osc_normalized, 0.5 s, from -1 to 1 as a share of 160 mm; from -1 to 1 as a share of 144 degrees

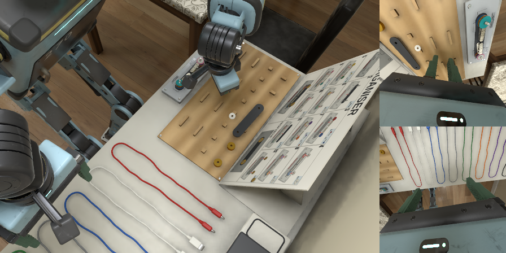R 425 -345 272, 0 1 -100, 0 -100 -1, 110. L 470 121 62, 1 22 -98, -81 58 12, 24. Base. Camera 660 -363 813, -23 40 -89, 84 53 2

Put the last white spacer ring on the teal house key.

[0.000, 0.000, 0.000, 0.000, 0.000, 0.000, -1.00, 0.321, -0.212, -0.134, 0.041, -0.058, 0.186, 0.56, 0.000, 0.000, 0.000]
